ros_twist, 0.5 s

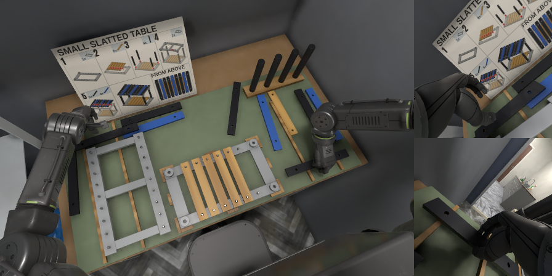R 295 -360 51, 1 0 -100, -100 5 -1, 25, tips 13 20 104, 20 57 106, 5 58 105, -8 35 47, -18 35 43. L 654 318 137, 0 0 -100, -100 0 0, 38, tips 13 -14 104, 20 -65 105, 6 -64 105, -9 -34 55, -19 -34 49. Base. Camera 211 103 847, 35 -15 -92, -35 -94 2

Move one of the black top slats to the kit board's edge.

right_twist: {linear: {x: -0.001, y: 0.000, z: -0.005}, angular: {x: 0.00, y: 0.01, z: 0.02}}
right_gripper: {position: 0.010}
right_thumb: {thumb_x: -0.002, thumb_y: -0.021, thumb_z: 0.008}
right_index: {index_x: 0.001, index_y: 0.014, index_z: 0.006}
right_middle: {middle_x: 0.000, middle_y: 0.010, middle_z: 0.004}
right_ring: {ring_x: 0.000, ring_y: 0.000, ring_z: 0.000}
right_little: {little_x: 0.000, little_y: 0.000, little_z: 0.000}
left_twist: {linear: {x: 0.000, y: 0.000, z: 0.000}, angular: {x: 0.00, y: 0.00, z: 0.00}}
left_gripper: {position: 0.038}
left_thumb: {thumb_x: 0.000, thumb_y: 0.000, thumb_z: 0.000}
left_index: {index_x: 0.000, index_y: 0.000, index_z: 0.000}
left_middle: {middle_x: 0.000, middle_y: 0.000, middle_z: 0.000}
left_ring: {ring_x: 0.000, ring_y: 0.000, ring_z: 0.000}
left_little: {little_x: 0.000, little_y: 0.000, little_z: 0.000}
cmd_vel: {linear: {x: 0.000, y: 0.000}, angular: {z: 0.000}}
